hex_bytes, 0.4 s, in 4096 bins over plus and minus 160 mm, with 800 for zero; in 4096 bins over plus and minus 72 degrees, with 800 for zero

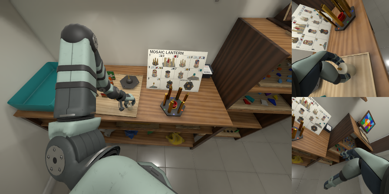R 403 262 82, 0 100 1, 55 -1 84, 81, tips 13 -10 103, 18 89 104, 3 90 105, -11 90 102. L -112 628 407, -13 99 -3, -79 -12 -60, 32, tips 13 -16 104, 20 -60 105, 5 -61 105, -9 -34 53. Base. Head 33 53. Camera 684, 0 80 60, 100 0 0

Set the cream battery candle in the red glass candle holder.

80580380080080080000080080080080080080080080080080080080090368C5388027FE827CA88027F27F77FE81A7FF8018117FE8007FF7E2800800800800800
